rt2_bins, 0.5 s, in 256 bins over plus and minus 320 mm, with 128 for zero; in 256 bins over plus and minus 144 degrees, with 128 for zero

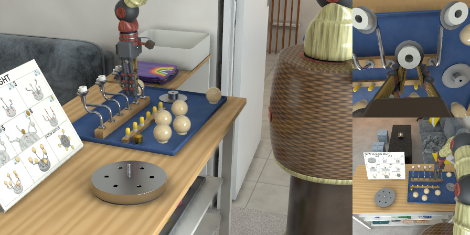R 649 -283 943, -6 2 -100, -34 -94 0, 25. Base. Camera 436 1673 1602, 3 -93 -36, -100 -3 0

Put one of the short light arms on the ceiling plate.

0 128 128 128 128 128 128 255 128 128 128
